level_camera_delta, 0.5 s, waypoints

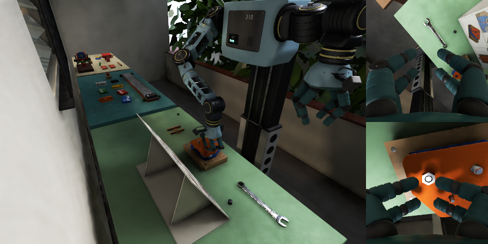R 116 558 704, -1 100 0, -35 0 94, 20, tips 19 -18 109, 19 18 109, -19 17 109, -19 -18 109. L 322 238 422, 0 100 0, -99 0 15, 30, tips 19 23 131, 19 -23 131, -19 -23 131, -19 23 131. Base. Camera 620, -1 50 86, 100 2 0

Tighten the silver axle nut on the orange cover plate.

R481500513500355499501t500500500i500500500m500500499r500500500 L500500500500500500499i500501500r500499500 B500500500
